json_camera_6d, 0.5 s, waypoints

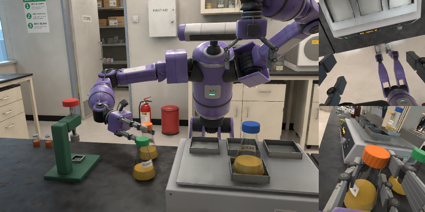R -52 104 1052, 82 30 -49, -55 16 -82, 44. L 308 -128 936, 3 96 27, -98 -2 19, 128. Camera 1390, -3 -96 -27
{"right": {"position": [-0.052, 0.104, 1.052], "rotation": [0.163, -0.941, -0.296, -0.553, 0.161, -0.817], "gripper": 0.044}, "left": {"position": [0.308, -0.128, 0.936], "rotation": [-0.184, 0.273, -0.944, -0.982, -0.023, 0.185], "gripper": 0.128}}

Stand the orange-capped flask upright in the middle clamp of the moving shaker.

{"right": {"position": [-0.049, 0.063, 1.037], "rotation": [0.163, -0.941, -0.297, -0.553, 0.162, -0.817], "gripper": 0.036}, "left": {"position": [0.308, -0.128, 0.935], "rotation": [-0.184, 0.273, -0.944, -0.982, -0.023, 0.185], "gripper": 0.128}}
